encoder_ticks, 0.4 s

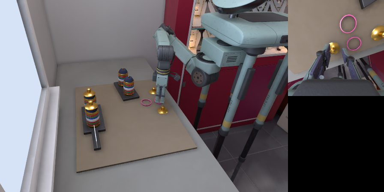R joints 69 110 -63 140 -57 91 -82, 488 40 90, 0 -1 -100, -37 -93 1, 34. Torso joints 615. Base. Camera 811 860 691, -23 -79 -56, -97 25 4
2836,3298,1336,3645,1401,3087,1115,34,615,0,0,2048

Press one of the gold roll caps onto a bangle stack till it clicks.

2807,3298,1318,3678,1390,3055,1165,34,616,0,0,2048
